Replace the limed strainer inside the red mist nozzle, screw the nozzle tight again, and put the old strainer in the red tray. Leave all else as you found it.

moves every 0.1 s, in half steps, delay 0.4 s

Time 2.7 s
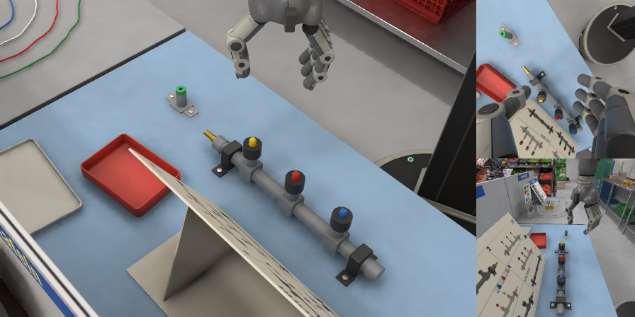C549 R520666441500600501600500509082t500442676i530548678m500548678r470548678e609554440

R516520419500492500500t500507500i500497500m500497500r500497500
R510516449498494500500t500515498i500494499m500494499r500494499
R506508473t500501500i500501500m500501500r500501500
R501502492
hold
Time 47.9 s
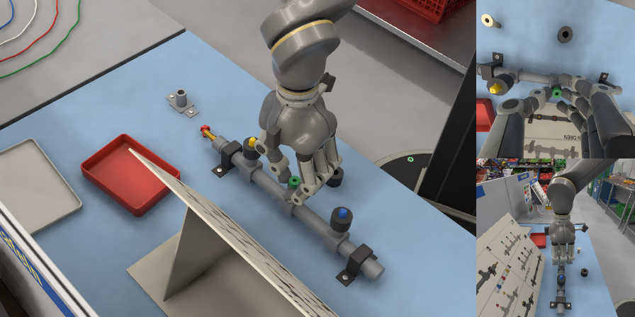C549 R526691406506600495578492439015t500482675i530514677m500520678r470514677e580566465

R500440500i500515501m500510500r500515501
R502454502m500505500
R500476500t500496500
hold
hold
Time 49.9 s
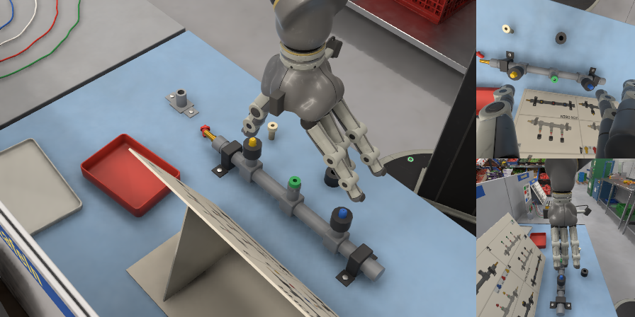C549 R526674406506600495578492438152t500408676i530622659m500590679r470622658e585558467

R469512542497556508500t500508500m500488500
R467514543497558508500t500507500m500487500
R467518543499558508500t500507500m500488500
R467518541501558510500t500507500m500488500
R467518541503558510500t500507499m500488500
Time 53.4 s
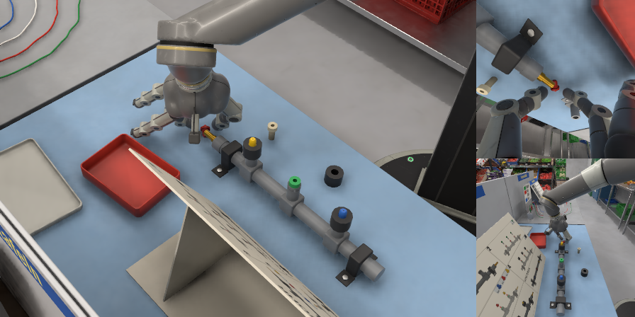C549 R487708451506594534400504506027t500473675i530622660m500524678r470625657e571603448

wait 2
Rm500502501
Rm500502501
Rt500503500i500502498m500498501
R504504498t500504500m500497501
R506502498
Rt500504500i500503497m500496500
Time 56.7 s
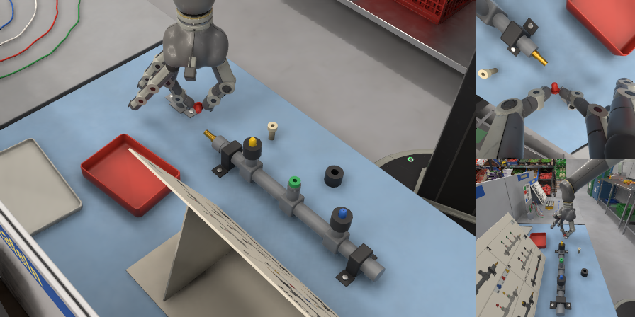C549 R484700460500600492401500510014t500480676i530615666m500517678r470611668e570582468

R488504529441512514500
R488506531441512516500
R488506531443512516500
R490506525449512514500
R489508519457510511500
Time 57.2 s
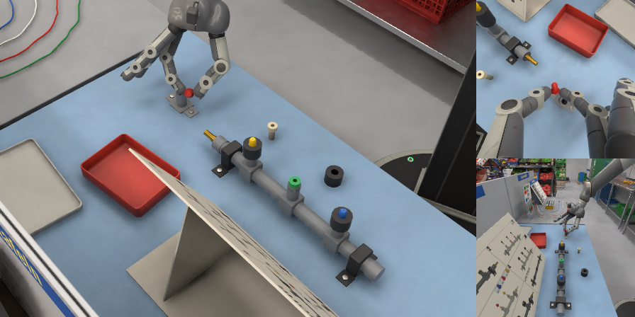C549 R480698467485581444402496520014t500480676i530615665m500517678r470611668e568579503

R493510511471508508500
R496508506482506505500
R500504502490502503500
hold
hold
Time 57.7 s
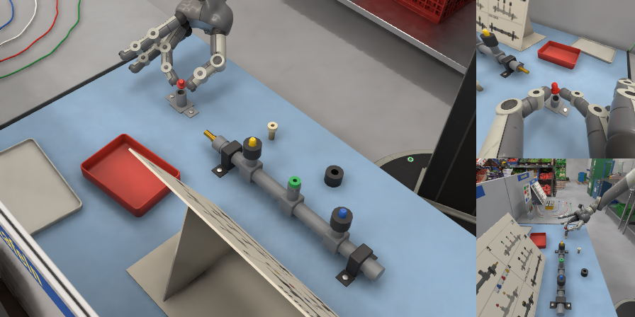C549 R476699473470547417405496531014t500480676i530615665m500517678r470611668e569597532

hold
R502506500
R504512500
R502514500
R500510500
R500508500
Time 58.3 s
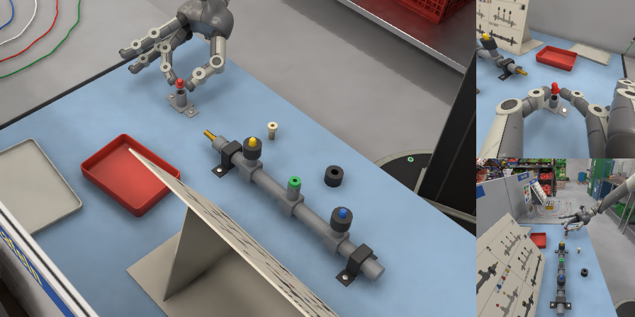C549 R476699474468541414406496533014t500480676i530615665m500517678r470611668e569603536

R500508500
hold
R502502500
hold
hold
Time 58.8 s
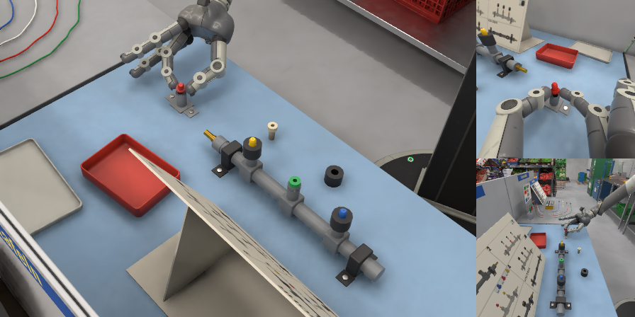C549 R476702474468541414406496533014t500480676i530615665m500517678r470611668e569605537

R500500500
hold
Rm500497499
Rt500501500i500501500m500499500
Rt500499500m500501500
Rt500498500m500502500
Rt500496500i500500501m500503500
Rt500495500i500498502m500504500
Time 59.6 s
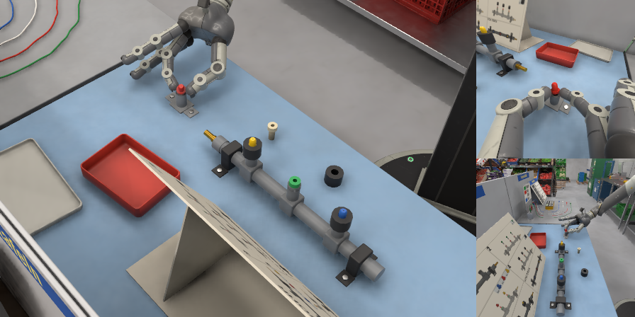C549 R476703474468541414406496533014t500480676i530615665m500517678r470611668e569606537

Rt500492500i500504497m500509500r500507495
Ri500507494r500510492
Ri500506495r500511491
Ri500505496r500508493
Ri500505496r500505496
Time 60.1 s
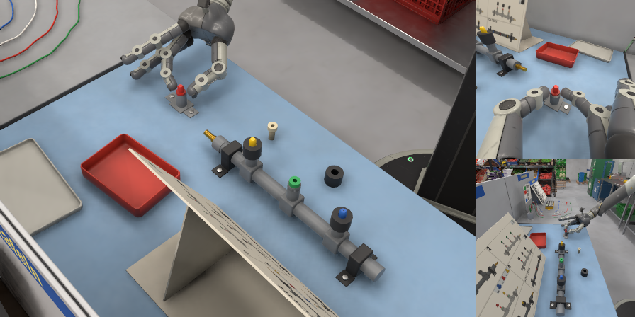C549 R476703474468541414406496533022t500476676i530614666m500521678r470611668e569606537

R500496500i500505496r500503498
R500490500i500505496r500502499
R500482500
R500476500
R500466500510500499500i500502498
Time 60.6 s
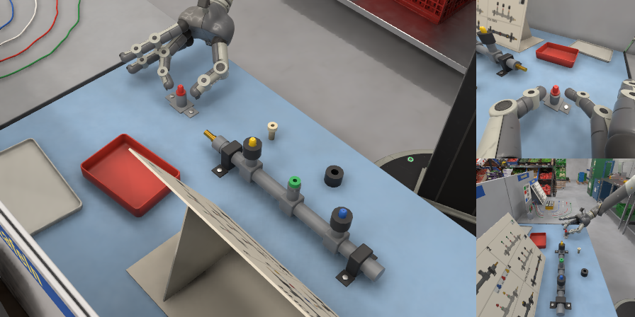C549 R476703474468541414406496533034t500470676i530621661m500528678r470623658e569606537

R500460498522500494500
R499458492541496489500
R499462490557492486500
R495466488563490485500e501410386
R495472488565488485500e502440396
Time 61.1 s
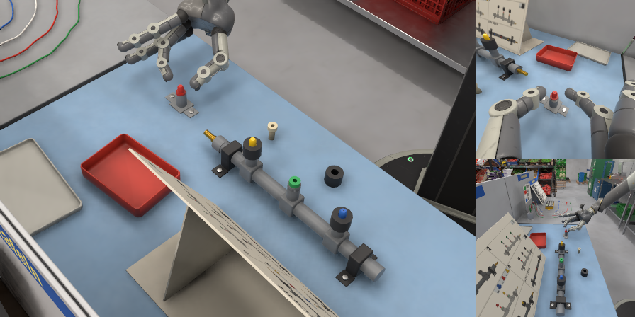C549 R476697474468546417406495533034t500470676i530623659m500528678r470624658e570599536

R493480490565486487500e500462388
R493486490565482489500
R495490486564480491500
R495492488556482494500
R497494492546484497500
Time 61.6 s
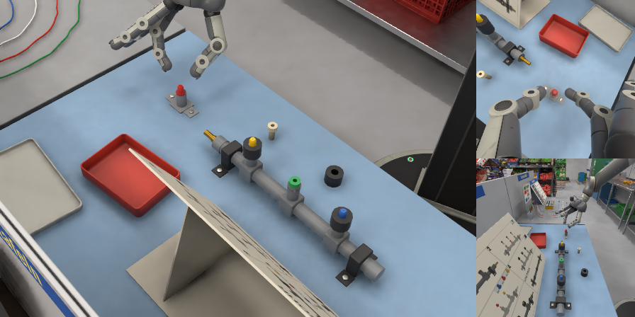C549 R476689472482585450403493522034t500470676i530623659m500528678r470624658e570576511

R500498496532488498500
R500502496520492499500
hold
hold
hold
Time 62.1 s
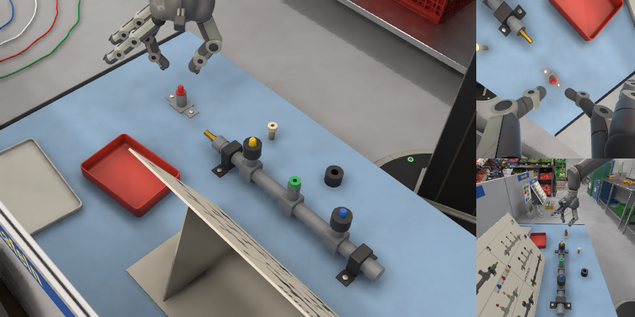C549 R475686471492599494400492503034t500470676i530623659m500528678r470624658e570575482

hold
Rt500494502i500499500m500506502r500497502
Rt500475506i500490508m500525505r500489508
Rt500456505i500483512m500540504r500478515
Rt500445499i500478513m500552499r500474515
Ri500484509m500537496r500481509
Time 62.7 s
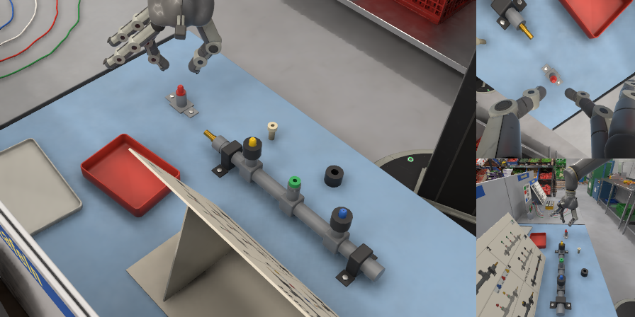C549 R475687471492600500400492500034t500470676i530623659m500528678r470624658e570576478

Rm500523495
Rt500487495i500501499m500511497
Rt500493497m500506498
Rt500499498i500498498m500500499r500498499
R500498500500488500500t500509499i500490498m500489500r500489500
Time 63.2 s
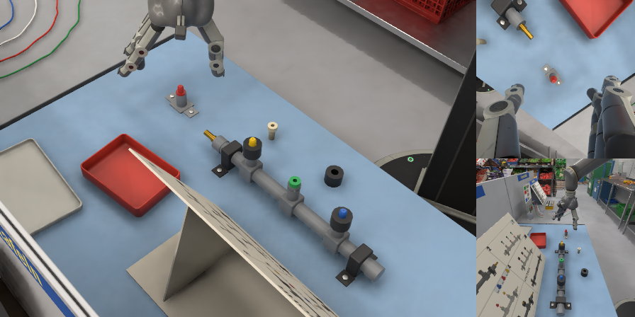C549 R475687471492600500400492500137t500419680i530595678m500580682r470593679e570576478

R500498500500474500500t500511500i500489498m500489500r500488500
R500498502500458500500t500511499i500494497m500490499r500489499
R502498502500444500500t500509499i500493498m500490499r500489499
R502500500500438500500t500507499i500490499m500489499r500489499
R500504500500436500500t500506500i500489500m500488500r500487500
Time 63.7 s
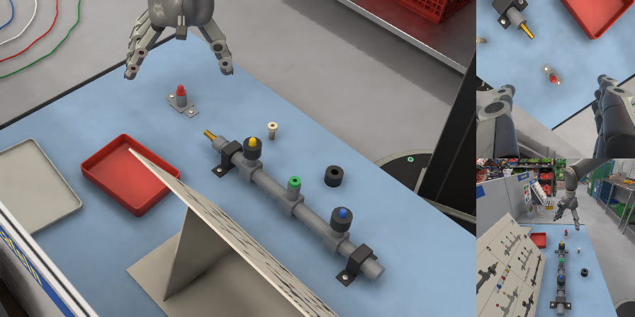C549 R475687471492600500400492496151t500411677i530585681m500586679r470586678e570576478

R500508500500436500500t500507500i500488500m500488500r500487500
R500510502500438500500t500507500i500488500m500487500r500486500
R500512500500438500500t500508500i500488500m500488500r500487500
R500512498500436500500t500509500i500488500m500488500r500487501
R500512500500436500500t500510500i500488500m500488500r500487501
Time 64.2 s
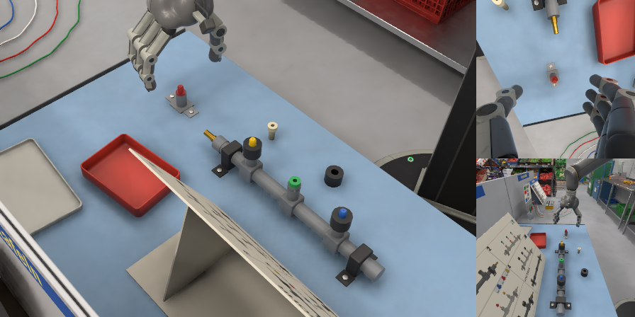C549 R475687471494600496416492446119t500425676i530570678m500568678r470567677e569576484

R500510500500436500500t500510500i500488500m500488500r500488500
R500510500500438500500t500511500i500488500m500488500r500488500
R498508500500438500500t500511500i500488500m500488500r500488500
R498506500500436500500t500511500i500488500m500489500r500495500
R500506500500438500500t500511500i500490500m500495500r500495500
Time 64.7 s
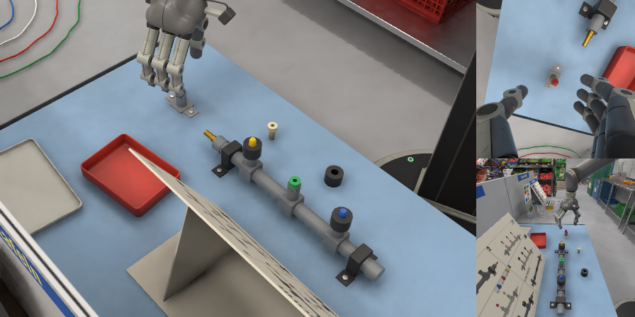C549 R475690471497600493464493407091t500436676i530552678m500550678r470548678e567580490

R500502500500448500500t500512500i500495500m500496500r500497500
R500502498500462500500t500512500i500497500
R500500500500480500500t500512500i500498500m500498500
Rt500502500i500497500m500498500r500498500
Rt500502500i500499500m500499500r500499500
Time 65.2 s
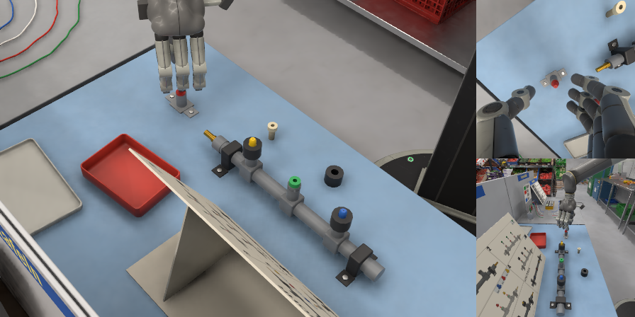C549 R475692471501600493525493403060t500450676i530535678m500534678r470535678e564586493

Rt500502499
R500502498i500498500m500499500r500498500
R500514498t500511500i500490500m500490500r500490500
R498530498t500512500i500488500m500488500r500488500
R498534500t500512500i500488500m500488500r500488500
R500528500t500512500i500489500m500488500r500489500
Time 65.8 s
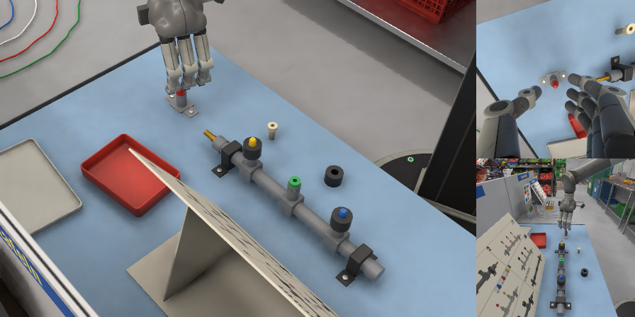C549 R475692471503600493542493409046t500461676i530531678m500531678r470531678e564587493

R500518500t500512500i500495500m500495500r500494500
R502510500t500507500i500495500m500495500r500495500
R500504500t500505500
R500500500t500501500
Rt500504498i500498499m500497499r500497499
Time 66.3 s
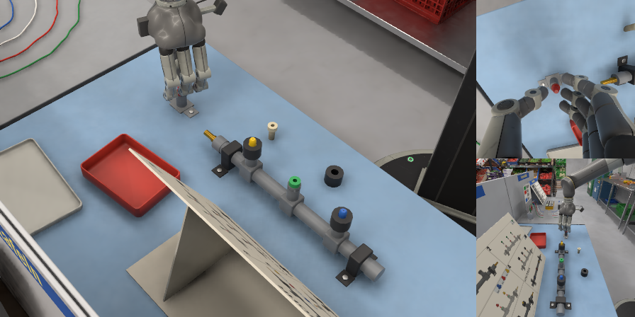C549 R475699470503600493541493409020t500475676i530518678m500518678r470518678e562592493

Rt500506497i500497498m500496498r500496498
Rt500507497
Ri500497499m500494498r500497499
hold
R500488500
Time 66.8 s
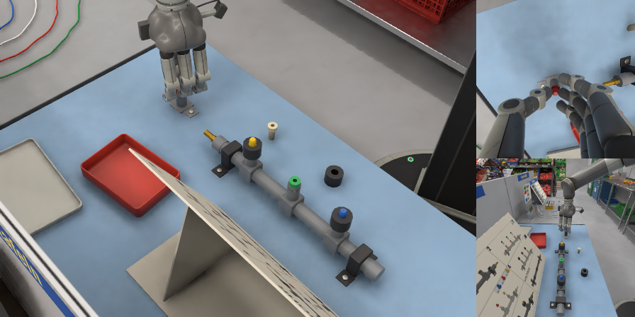C549 R475700470503600493541493409009t500482676i530513678m500515678r470513678e562592493

R502474498
R511456487500498498500
R526442470500496498500
R542440445500494500500
R559450425500490500500
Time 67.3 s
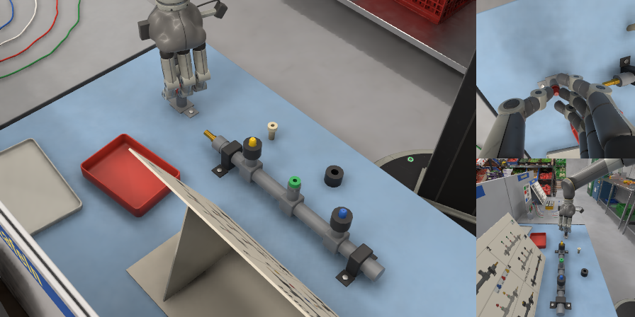C549 R475700470503600493541493409008t500484675i530509676m500515678r470509677e562592493

R566462417500486500500
R568472415500482498500e530450478
R570478413500478498500e526460476
R570482413500476498500e526464472
R569486411500474498500e524470468
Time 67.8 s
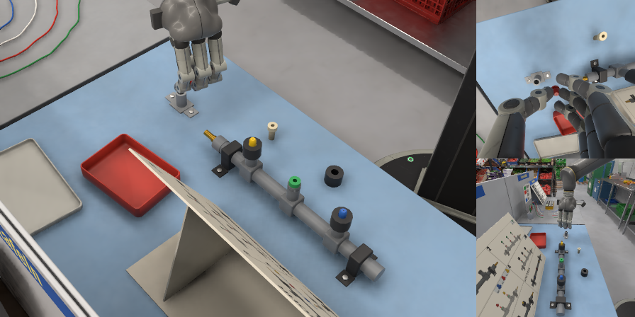C549 R484686459503600493546492412008t500484675i530509676m500515678r470508677e568577489

R569488411500474498500e524476466
R570492413500478500500e523480464
R572494412500480500500e521484464
R568496415500482498500e517488465
R562500421500486498500e515492465
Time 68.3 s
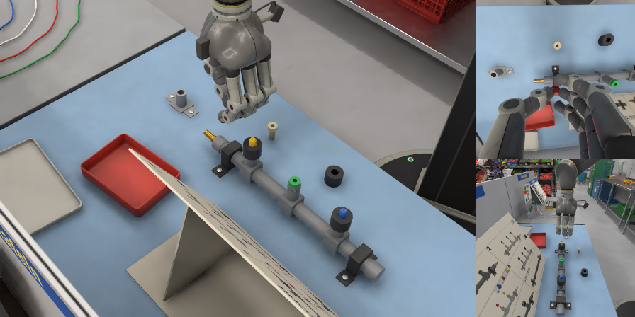C549 R503680435505600494564492423008t500484675i530509676m500515678r470508677e576564482

R546502440500492500500e512496473
R529504464500496500500
R515504483
R504502494498498498500
R500500500t500504499m500492497
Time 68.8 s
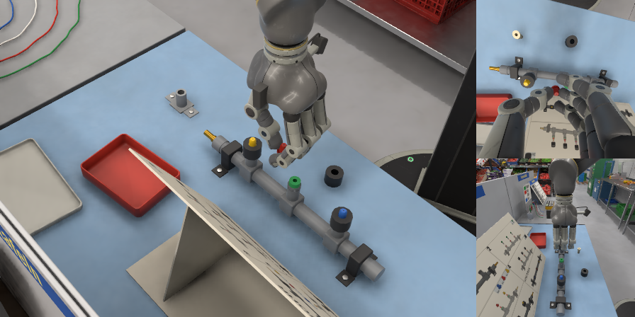C549 R522678411506600495577492437008t500484675i530509676m500515678r470508677e582560471

R500500502500500500500
hold
hold
R498510500
R498522500
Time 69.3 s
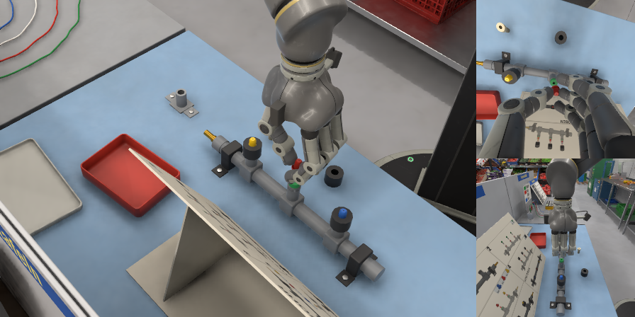C549 R527679406507600495578492439008t500484675i530509676m500515678r470508677e583560469

R500528500
R500526500
R500518500
R500512500
R500510500
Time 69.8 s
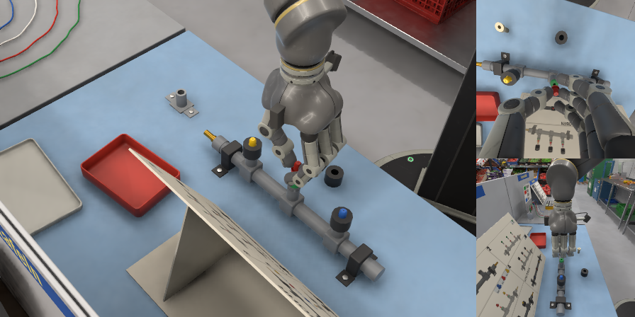C549 R526682406506600495578492438007t500484675i530509676m500515678r470508677e582562469

R500510500
R500506500
hold
hold
Rt500503499m500496499
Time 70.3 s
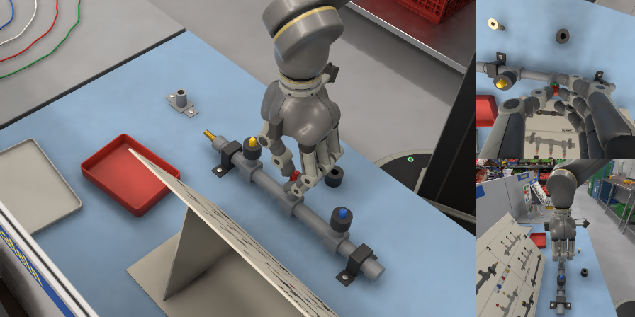C549 R526687406506600495578492438007t500484675i530509676m500515678r470508677e580564468

R502498500t500501500m500499500
Rt500499500i500501500m500501500r500501500
R500496500t500497500i500503500m500502500r500503500
R500488500t500496500i500505500m500503500r500505500
R500478500t500493500i500509501m500506500r500510501
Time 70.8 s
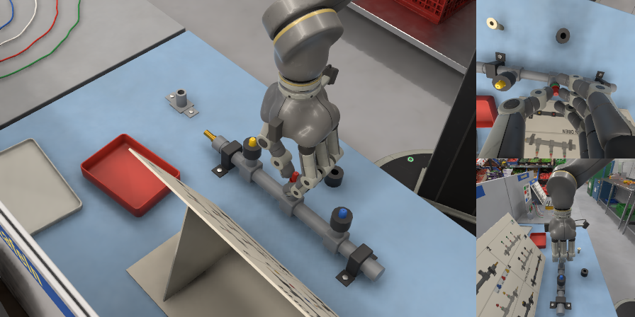C549 R526687406506600495578492438008t500484675i530509676m500515678r470508677e580564468

R500470500t500485500i500517501m500514500r500518501
R502468502500498500500t500478500i500520501m500519499r500524501
R515488515500488500500t500483500i500520501m500517500r500521501
R532516532500476500500t500489500i500514501
R550542546500454500500
